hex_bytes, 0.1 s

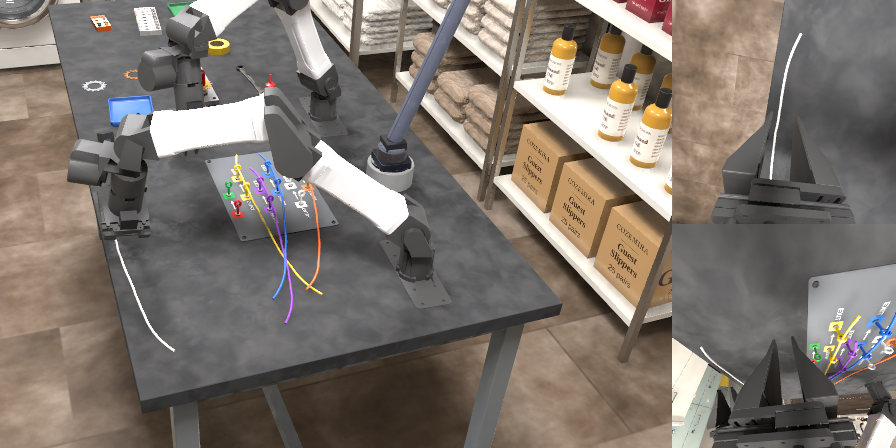R -248 875 1425, 11 95 -28, 91 2 41, 20. L -347 882 1198, -23 93 29, 93 12 35, 29. Camera 940, 4 59 81, 100 -6 0

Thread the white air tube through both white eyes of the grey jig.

800800800800800800BBF8008008008008008009D0
